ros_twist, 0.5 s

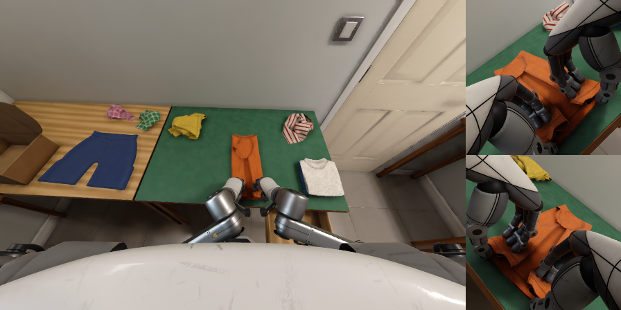R 365 -116 819, -1 11 -99, 96 28 3, 30, tips 15 28 134, 25 74 135, 7 74 135, -11 74 131. L 365 -28 818, 0 -11 -99, -96 27 -3, 28, tips 15 -29 134, 25 -74 135, 7 -73 135, -11 -73 131. Base. Head 0 56. Camera 123 -1 1498, 56 0 -83, 0 -100 0

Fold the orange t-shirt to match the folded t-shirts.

right_twist: {linear: {x: 0.010, y: 0.002, z: -0.004}, angular: {x: 0.00, y: 0.00, z: 0.00}}
right_gripper: {position: 0.015}
right_thumb: {thumb_x: 0.002, thumb_y: 0.012, thumb_z: 0.000}
right_index: {index_x: 0.000, index_y: -0.015, index_z: 0.000}
right_middle: {middle_x: 0.000, middle_y: -0.015, middle_z: 0.000}
right_ring: {ring_x: 0.000, ring_y: -0.015, ring_z: 0.000}
left_twist: {linear: {x: 0.011, y: -0.003, z: 0.000}, angular: {x: 0.00, y: 0.00, z: 0.00}}
left_gripper: {position: 0.014}
left_thumb: {thumb_x: 0.002, thumb_y: -0.012, thumb_z: 0.000}
left_index: {index_x: 0.000, index_y: 0.014, index_z: 0.000}
left_middle: {middle_x: 0.000, middle_y: 0.013, middle_z: -0.001}
left_ring: {ring_x: 0.000, ring_y: 0.018, ring_z: 0.000}
cmd_vel: {linear: {x: 0.000, y: 0.000}, angular: {z: 0.000}}
head: {pan: 0.00, tilt: 0.00}
